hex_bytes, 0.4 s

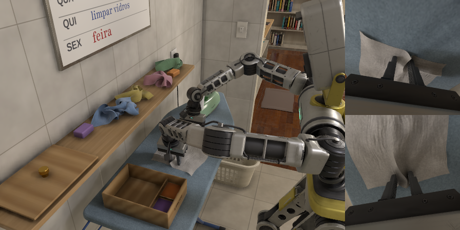R 70 759 1097, -9 97 -22, -92 0 39, 27. L -5 759 931, 9 97 23, -92 0 38, 27. Base. Camera 1653, -1 50 87, 100 2 0

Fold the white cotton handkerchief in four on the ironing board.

7FF80580D7FF7FD801CC78098007FE803802816C9E800800800
